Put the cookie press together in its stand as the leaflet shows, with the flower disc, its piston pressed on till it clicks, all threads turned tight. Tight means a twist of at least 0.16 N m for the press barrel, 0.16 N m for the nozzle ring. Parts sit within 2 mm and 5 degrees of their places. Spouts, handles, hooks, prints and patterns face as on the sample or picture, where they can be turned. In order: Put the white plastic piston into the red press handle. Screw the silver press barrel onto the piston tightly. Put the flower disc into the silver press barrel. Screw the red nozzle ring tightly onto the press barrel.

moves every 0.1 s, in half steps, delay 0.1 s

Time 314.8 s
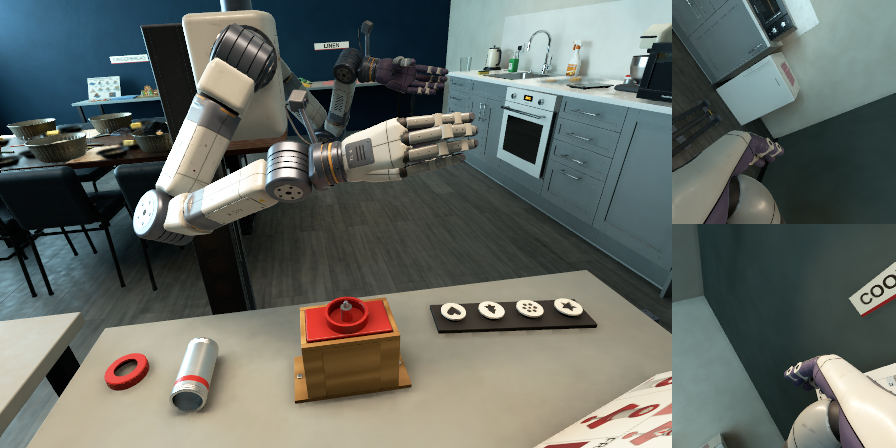C527 R536530378591508541540457419096t515488623i521606624m504606625r487607622l472604602e414570407 L558515488553496416419469450096t515512623i521394624m504394625r487393622l472396602e492570568

hold
B500500497
B501500490
B502500480
B503500470
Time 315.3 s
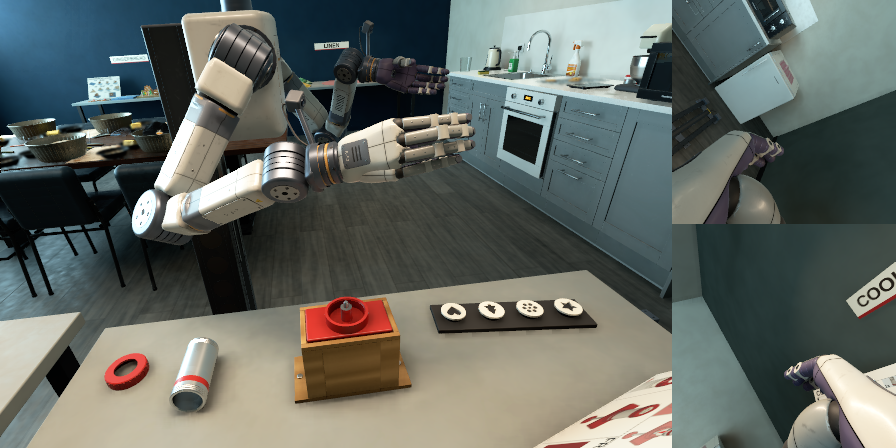C527 R534530376592508539539457419096t515488623i521606624m504606625r487607622l472604602e413571408 L558515485552496415418469452096t515512623i521394624m504394625r487393622l472396602e493570568

B503500460
B504500451
B505500444
B506501437
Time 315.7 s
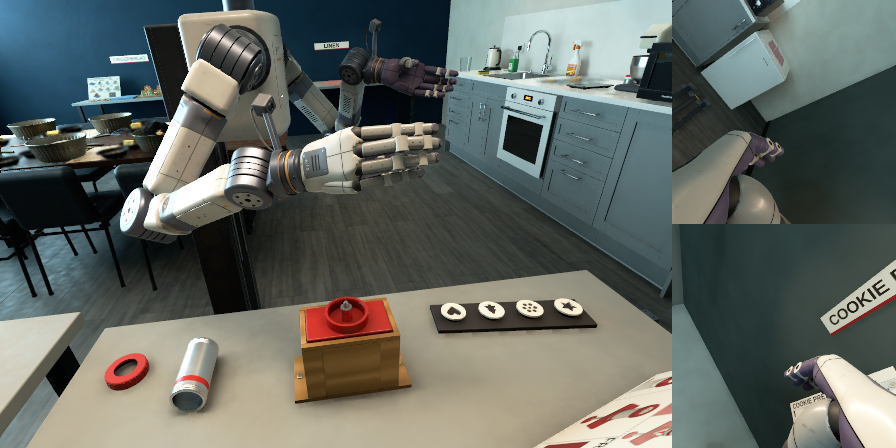C527 R521530364596508527528457414096t515488623i521606624m504606625r487607622l472604602e406570410 L558515470541496409413469462096t515512623i521394624m504394625r487393622l472396602e503570560

B506501430
B506501425
B507502422
B507503419
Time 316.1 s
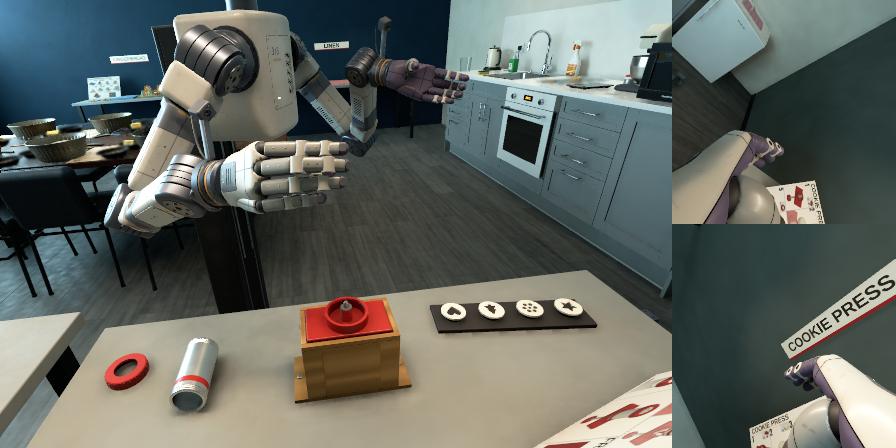C527 R495530349599508507510457410096t515488623i521606624m504606625r487607622l472604602e393570418 L554515445521496402407469481096t515512623i521394624m504394625r487393622l472396602e518570545

B507503418
B507503419
B507503419
B506504421
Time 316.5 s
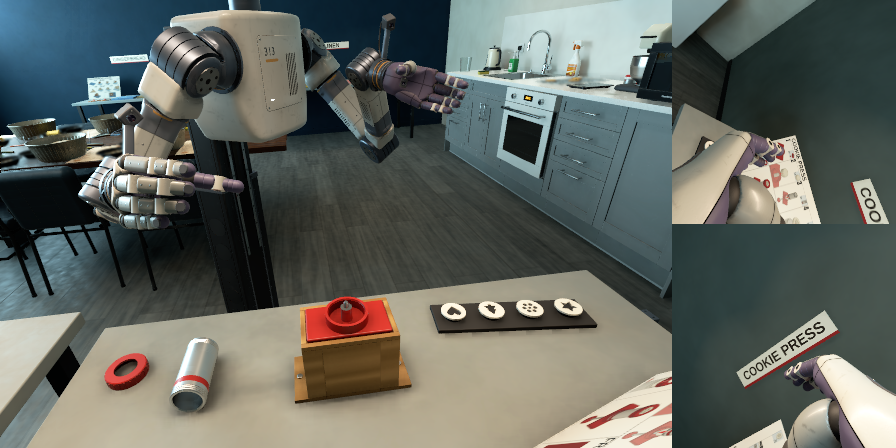C527 R463530340598508483488457411096t515488623i521606624m504606625r487607622l472604602e380570431 L542515418497496400405469504096t515512623i521394624m504394625r487393622l472396602e532570525

B505504425
B505504431
B504504436
B503503444
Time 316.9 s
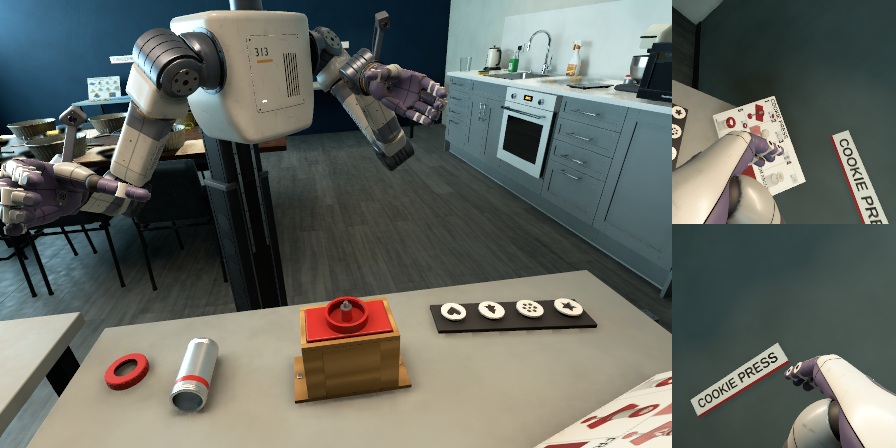C527 R432530339592508462469457416096t515488623i521606624m504606625r487607622l472604602e371570446 L527515398475496403408469525096t515512623i521394624m504394625r487393622l472396602e540570504

B503502453
B502503461
B501503470
B501501480
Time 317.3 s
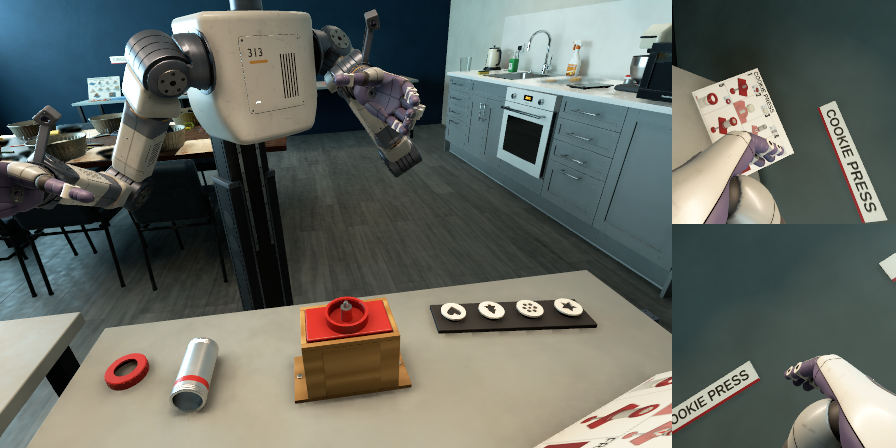C527 R413530342586508450458457420096t515488623i521606624m504606625r487607622l472604602e367570458 L515515388462496407412469537096t515512623i521394624m504394625r487393622l472396602e543570490

B501500491
hold
hold
hold
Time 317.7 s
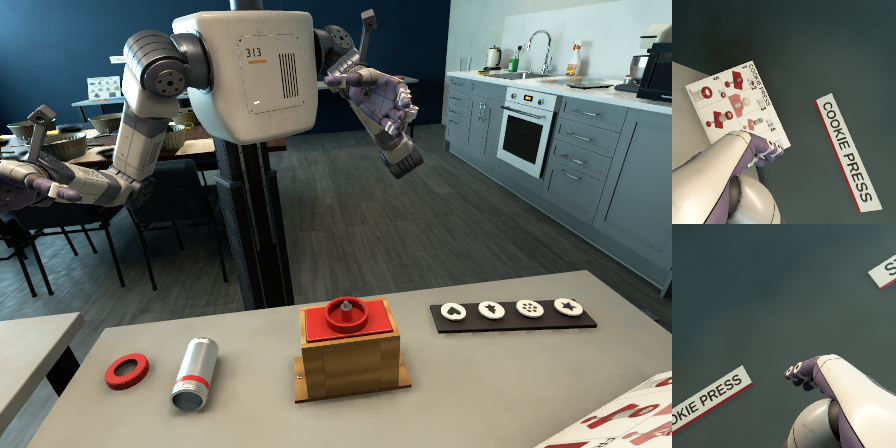C527 R410530342585508447456457422096t515488623i521606624m504606625r487607622l472604602e366570461 L513515386460496408413469539096t515512623i521394624m504394625r487393622l472396602e543570486

hold
hold
hold
hold
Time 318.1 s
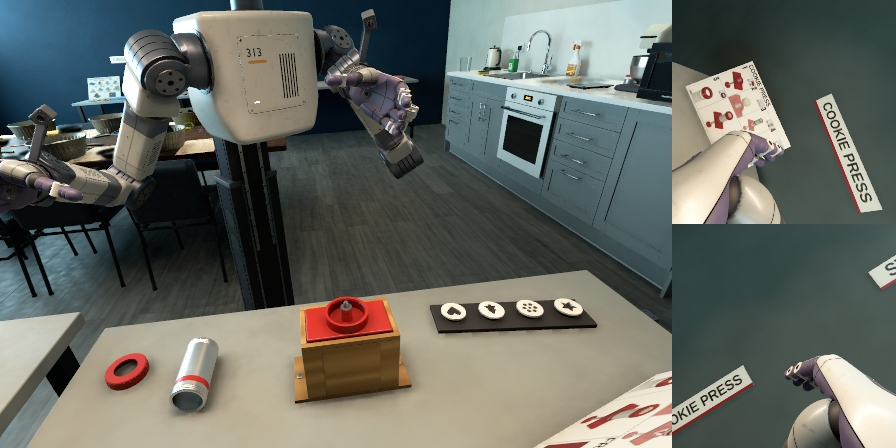C527 R410530343585508447456457422096t515488623i521606624m504606625r487607622l472604602e366570461 L513515386460496408413469539096t515512623i521394624m504394625r487393622l472396602e543570486

Ri499500500m500490500r500497501
Ri497500500m500466493r500476499l501488505
Ri495500500m501445471r501442481l504457504
Ri495500500m502452457r502441455l507438480
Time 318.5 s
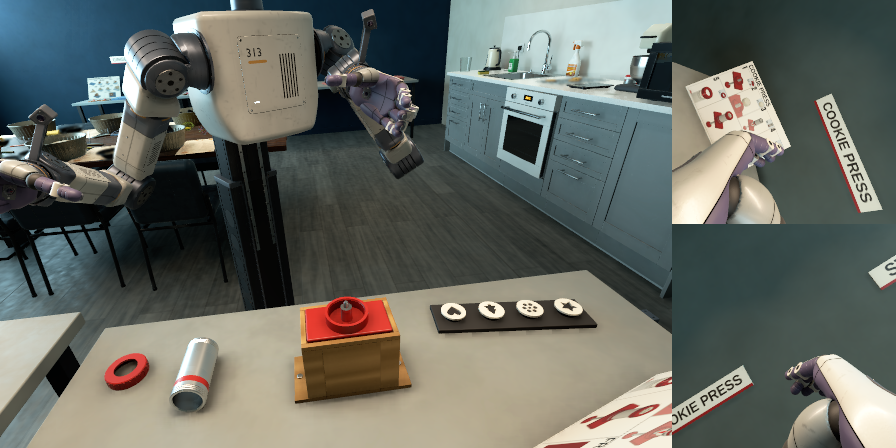C527 R410530343585508447456457422090t515488623i519606624m504581622r487589622l473596606e366570461 L513515386460496408413469539096t515512623i521394624m504394625r487393622l472396602e543570486

Rm501475462r502464451l505451456
Rr501490469l503479458
Rm501498493r501499489l500499476
Rm501499495l500501492
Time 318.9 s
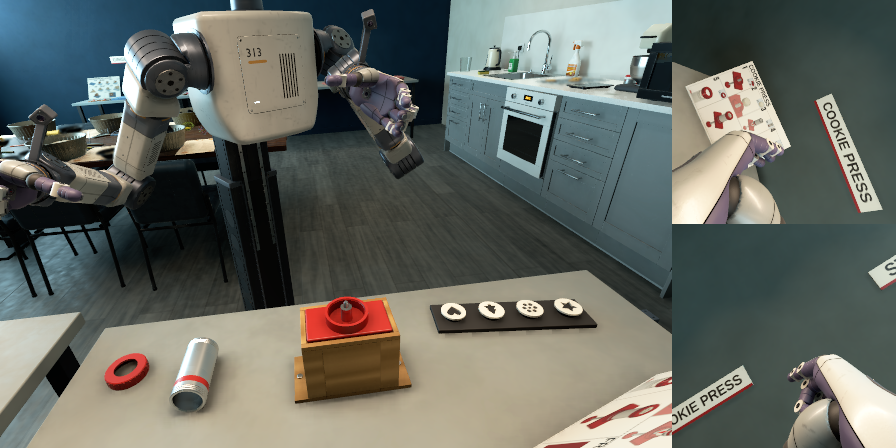C527 R410530343585508447456457422072t515488623i515605624m506544578r489540571l478538565e366570461 L513515386460496408413469539096t515512623i521394624m504394625r487393622l472396602e543570486

Rr500500498l500501497
Rr500501496l501500499 Lm500502500
Li498500500m500519499r500511501l500502501
Rr500500498 Li496500500m500544485r500542494l502524507
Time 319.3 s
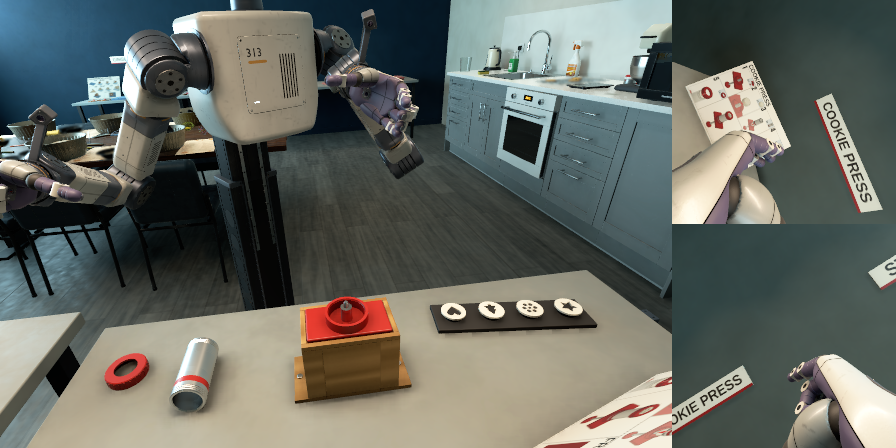C527 R410530343585508447456457422071t515488623i515605624m507543574r490540568l479539560e366570461 L513515386460496408413469539096t515512623i521394624m504396625r487394622l472396602e543570486

Rr500500499 Li495500500m502555462r502563467l506554496
Lm502540457r503550448l507560468
Li498500500m502517470l505538455
Ll501511465
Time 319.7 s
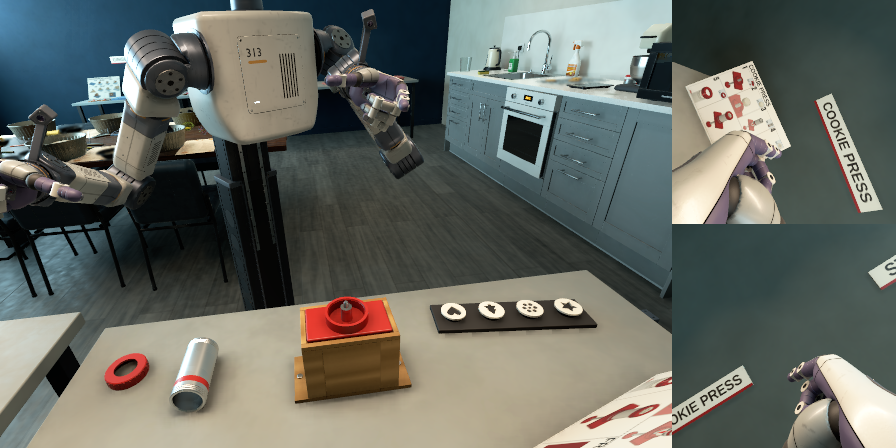C527 R410530343585508447456457422071t515488623i515605624m507543574r490540566l479539560e366570461 L513515386460496408413469539072t515512623i516396624m506455585r490460580l478459586e543570486

Lm500501494l500500486
Lm500500495r500500498l500498495
R502502500t500504501i500492501 L502502500r500499496l501499497
R510508505497496506500t500512502i500483502 L514512501506496497500r500499496
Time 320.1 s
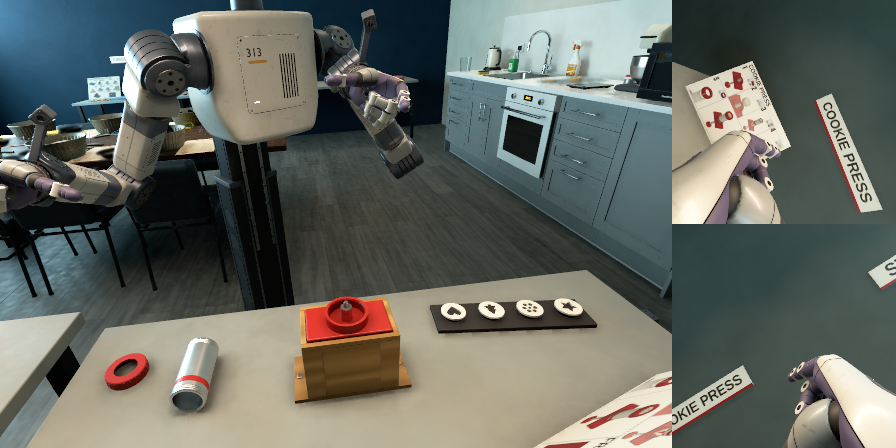C527 R410530343585508447456457422071t515488623i515605624m507543574r490540566l479539560e366570461 L513515386460496408413469539072t515512623i515394624m506457575r490461570l479461561e543570486

R521518512491494513500t500512501i500484501 L530526503512492497500r500500498l500500499
R534530519488490521500t500512500i500494500 L549542506518488496500r500500499
R544538524484488527500t500510500i500495500 L563558507524484494500e525496530
R551540528480486530500t500508501i501488500m500500499r500500499l500500499 L571564506525484492500e527492530
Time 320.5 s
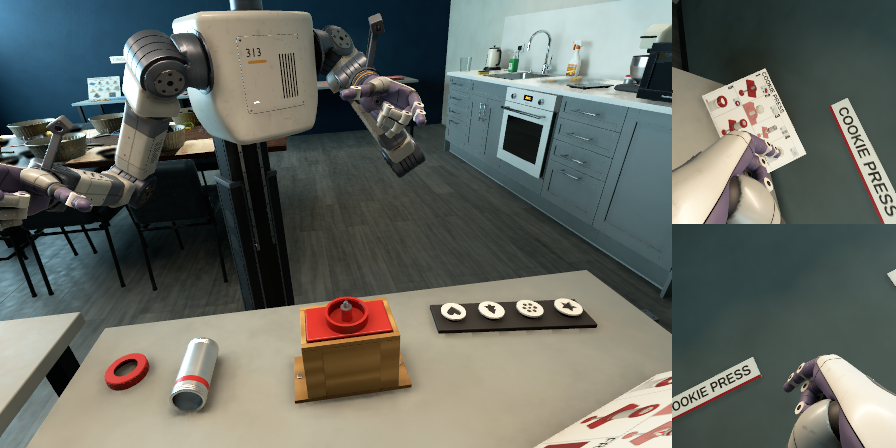C527 R415535346586515451465447423048t515503625i515589625m507543574r490540566l479539560e367570462 L520522387466506406410468530072t515512623i515394624m506457574r490460566l479461560e545570489

R553542530481484532500t500503500i500497500m499500500r500500499l500501500 L575566506527482492500e524492528
R553542528481484532500t500513499i500488499m500500499l500500499 L573566506528482494500e520492522
R551542528481484532500t500500499i500504500m500500501r500500501l500500501 L571564506527482492500e520490518
R551542528482484530500i500505500e503498508 L573564504527482492500e517490515
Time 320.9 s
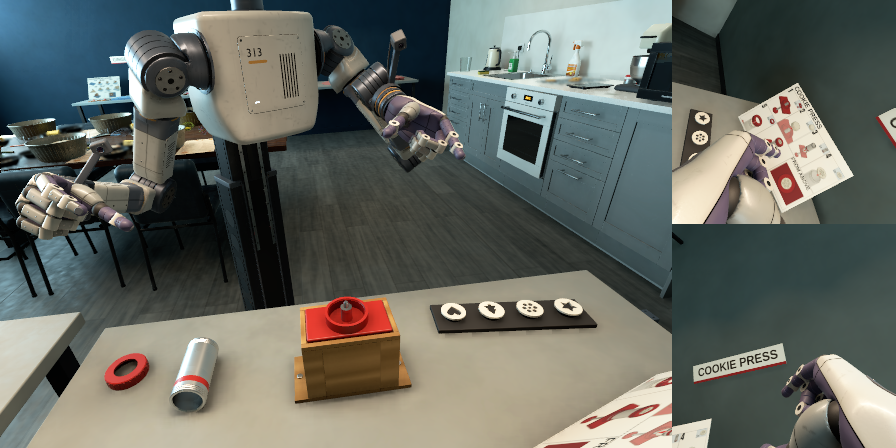C527 R426544352586528458487431429032t515513625i515578625m506543574r490540565l479539559e377576464 L536537388479526406406469512072t515512623i515394624m506457574r490460566l479461560e550568495

R551542528483486532500e473482508 L573564504527482492500e515490511
R551544528481486532500e458476504 L573564506527482492500e513490509
R553544530481484532500e451474496 L573564506527480492500e512490505
R553544530483484532500e447472489 L575564504528480494500e512490499
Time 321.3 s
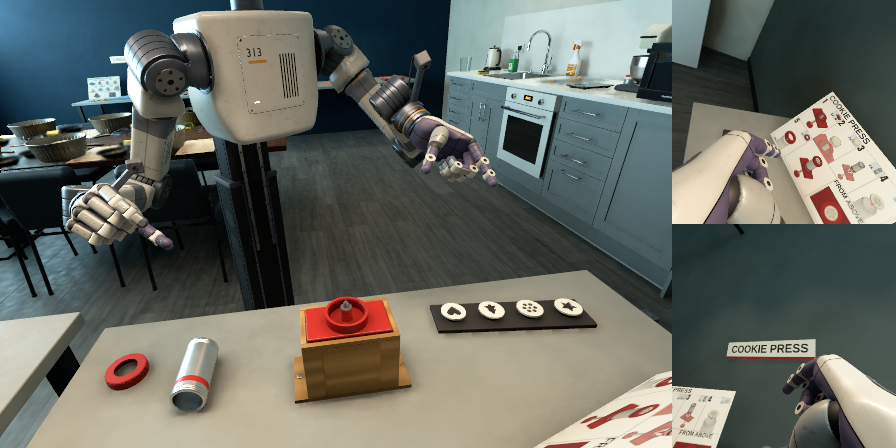C527 R438555359582543463514421440041t515508624i515585625m506543575r490540567l479539560e372573466 L555553390495548412403475492072t515512623i515394624m506457574r490460566l479461560e554565498

R553542528483484532500e457478486 L575564504528482494500e510490497
R553544528480484530500e475488484 L577564505527482492500e509490493
R553542530480484530500e485494483 L575564506527482492500e507490489
R551542530483486532500 L575562506527482492500e507490483
